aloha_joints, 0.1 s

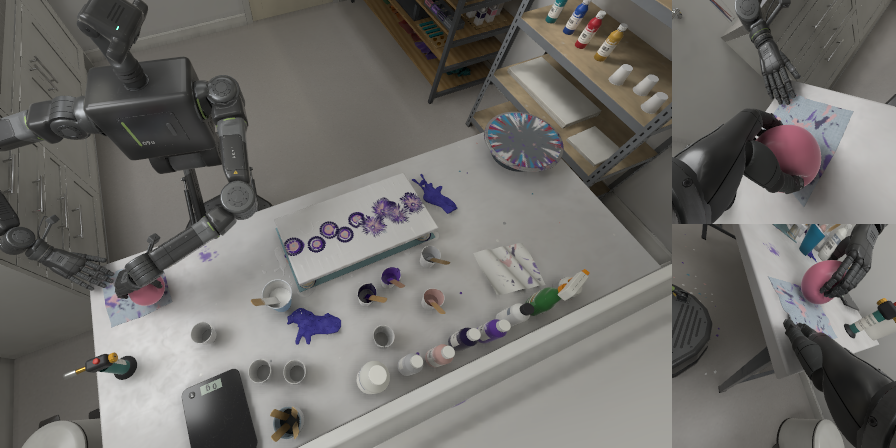R joints 0 85 -29 107 115 -34 -67, 339 -366 -14, 3 3 -100, 51 86 4, 29, tips 56 104 74, 26 143 97, 5 153 103, -17 145 98, -40 123 85. L joints 77 3 -84 67 99 -60 -48, 460 -140 67, 0 0 -100, 23 97 0, 73, tips 16 -1 124, 21 -88 126, 4 -90 125, -12 -86 122, -28 -85 109. Torso joints 256. Base. Camera 890 395 1097, -46 9 -89, 19 98 0
[1.346, 0.056, -1.469, 1.168, 1.731, -1.051, -0.837, 0.76, 0.016, -0.001, 0.124, 0.021, -0.088, 0.126, 0.004, -0.090, 0.125, -0.012, -0.086, 0.122, -0.028, -0.085, 0.109, -0.007, 1.485, -0.506, 1.868, 2.016, -0.587, -1.176, 0.30, 0.056, 0.104, 0.074, 0.026, 0.143, 0.097, 0.005, 0.153, 0.103, -0.017, 0.145, 0.098, -0.040, 0.123, 0.085, 0.256, 0.000, 0.000, 0.000]

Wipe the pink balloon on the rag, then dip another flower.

[1.421, 0.157, -1.441, 1.294, 1.748, -1.096, -0.738, 0.60, 0.016, -0.007, 0.125, 0.021, -0.085, 0.126, 0.004, -0.088, 0.125, -0.013, -0.084, 0.122, -0.028, -0.085, 0.109, 0.012, 1.477, -0.519, 1.870, 1.943, -0.614, -1.109, 0.15, 0.056, 0.104, 0.074, 0.026, 0.143, 0.097, 0.004, 0.140, 0.115, -0.017, 0.145, 0.098, -0.040, 0.123, 0.085, 0.256, 0.000, 0.000, 0.000]
